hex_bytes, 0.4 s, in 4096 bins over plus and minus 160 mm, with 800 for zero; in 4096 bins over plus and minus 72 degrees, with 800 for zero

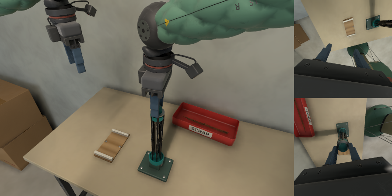R 23 298 356, 0 100 0, -31 0 -95, 35. L -215 221 472, 0 100 0, 60 0 -80, 70. Camera 1322, -1 60 80, 100 2 0

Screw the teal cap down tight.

8077F88048058002E4ADE8058008028008008005CC
